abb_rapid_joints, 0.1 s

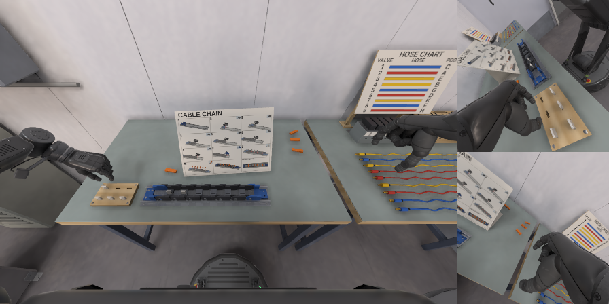R joints 144 100 -113 129 -96 87 -150, 327 -402 337, 0 0 -100, 100 0 0, 50, tips 15 3 124, 15 91 125, 7 44 74, -10 40 66, -22 39 59. L joints 83 71 -105 61 137 -79 -110, 400 493 99, 1 -1 -100, -3 100 -1, 20, tips 15 -23 124, 15 -71 126, 7 -44 74, -10 -40 66, -21 -39 60. Torso joints 396. Base. Head 0 48. Camera 69 1 626, 67 0 -74, 0 -100 0
T_ROB_R: MoveAbsJ [144.4,99.8,-113.2,128.6,-96.1,87.1,-150.5], vmax, fine, tool0;
T_ROB_R: g_MoveTo 49.6;
T_ROB_R: Set_thumb [14.9,2.8,124.4];
T_ROB_R: Set_index [15.3,90.8,125.5];
T_ROB_R: Set_middle [6.6,44.0,74.1];
T_ROB_R: Set_ring [-9.7,40.2,65.7];
T_ROB_R: Set_little [-21.5,39.3,59.5];
T_ROB_L: MoveAbsJ [82.7,70.6,-105.1,61.0,136.6,-79.2,-109.9], vmax, fine, tool0;
T_ROB_L: g_MoveTo 19.9;
T_ROB_L: Set_thumb [14.6,-22.8,124.0];
T_ROB_L: Set_index [15.3,-71.5,125.5];
T_ROB_L: Set_middle [6.7,-43.9,74.2];
T_ROB_L: Set_ring [-9.9,-39.9,66.3];
T_ROB_L: Set_little [-21.1,-38.9,59.7];
Set_torso [395.7];
Set_base [0.0,0.0,0.0];
Set_head [0.0,48.0];

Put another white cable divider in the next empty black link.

T_ROB_R: MoveAbsJ [144.6,99.6,-113.1,128.4,-95.9,87.3,-150.5], vmax, fine, tool0;
T_ROB_R: Set_thumb [15.0,2.9,124.4];
T_ROB_R: Set_index [15.3,91.3,125.4];
T_ROB_R: Set_middle [6.6,44.0,74.2];
T_ROB_R: Set_ring [-9.8,39.5,65.1];
T_ROB_R: Set_little [-21.4,38.9,59.8];
T_ROB_L: MoveAbsJ [79.9,66.6,-105.1,48.9,138.6,-83.7,-116.6], vmax, fine, tool0;
T_ROB_L: g_MoveTo 19.4;
T_ROB_L: Set_thumb [14.8,-22.7,124.0];
T_ROB_L: Set_index [15.3,-71.4,125.5];
T_ROB_L: Set_middle [6.6,-43.9,74.3];
T_ROB_L: Set_ring [-9.9,-39.8,65.9];
T_ROB_L: Set_little [-20.9,-38.8,59.7];
Set_torso [394.4];
Set_head [0.0,47.9];
